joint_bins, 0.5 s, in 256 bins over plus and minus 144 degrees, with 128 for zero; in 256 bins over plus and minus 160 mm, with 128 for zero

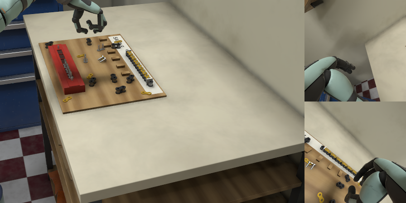R joints -8 73 27 119 83 -100 81, 400 -515 970, 0 -1 -100, 83 -55 0, 5, tips 15 27 91, 15 52 91, 5 36 62. L joints 131 36 -82 95 121 -102 119, 465 -56 1175, 0 0 -100, -100 0 0, 81, tips 13 10 103, 18 -89 104, 3 -90 105. Torso joints 227. Camera -212 -1378 1426, 59 60 -54, 73 -69 4

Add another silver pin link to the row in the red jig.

146 123 97 129 116 118 156 19 128 128 128 128 128 128 128 128 128 128 128 128 128 128 128 128 255 128 128 128 128 128 128 128 128 128 128
